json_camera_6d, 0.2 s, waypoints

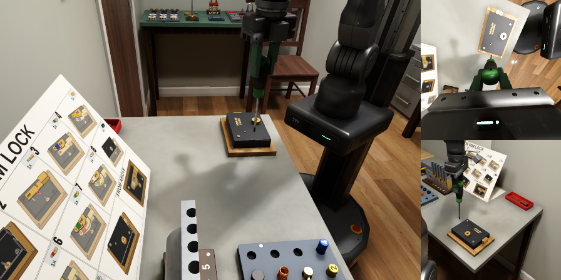R 121 -163 654, -3 81 58, 88 -25 39, 31. Base. Camera 489, 3 -81 -58
{"arm": {"position": [0.121, -0.163, 0.654], "rotation": [-0.465, -0.528, 0.710, 0.885, -0.248, 0.394], "gripper": 0.031}, "base": [0.000, 0.000, 0.000]}

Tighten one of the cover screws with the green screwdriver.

{"arm": {"position": [0.108, -0.164, 0.657], "rotation": [-0.783, -0.384, 0.490, 0.621, -0.441, 0.648], "gripper": 0.022}, "base": [0.000, 0.000, 0.000]}
